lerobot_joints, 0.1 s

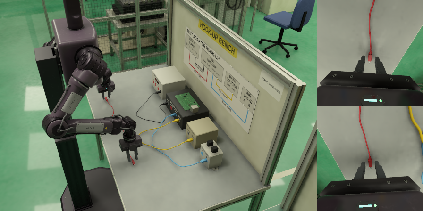R joints -49 17 0 121 1 -73 101, 197 -310 32, 0 -21 -98, 100 0 0, 29. L joints -44 31 -6 121 -29 -76 148, 194 280 34, -2 21 -98, -100 -6 0, 29. Torso joints 923. Base. Camera -70 -1375 1237, 29 74 -61, 93 -36 0
{"right_j1.pos": -49.2, "right_j2.pos": 17.1, "right_j3.pos": 0.2, "right_j4.pos": 121.1, "right_j5.pos": 1.4, "right_j6.pos": -73.4, "right_j7.pos": 101.3, "right_grip.pos": 26, "left_j1.pos": -44.1, "left_j2.pos": 31.3, "left_j3.pos": -5.9, "left_j4.pos": 121.1, "left_j5.pos": -29.3, "left_j6.pos": -75.7, "left_j7.pos": 147.8, "left_grip.pos": 26, "t1.pos": 923.1, "forward.pos": 0.0, "left.pos": 0.0, "turn_left.pos": 0.0}

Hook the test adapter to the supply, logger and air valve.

{"right_j1.pos": -48.3, "right_j2.pos": 16.9, "right_j3.pos": 0.2, "right_j4.pos": 118.4, "right_j5.pos": 1.4, "right_j6.pos": -71.4, "right_j7.pos": 100.9, "right_grip.pos": 26, "left_j1.pos": -43.0, "left_j2.pos": 32.9, "left_j3.pos": -7.7, "left_j4.pos": 118.4, "left_j5.pos": -27.5, "left_j6.pos": -73.4, "left_j7.pos": 147.9, "left_grip.pos": 26, "t1.pos": 923.2, "forward.pos": -0.1, "left.pos": 0.0, "turn_left.pos": 0.0}
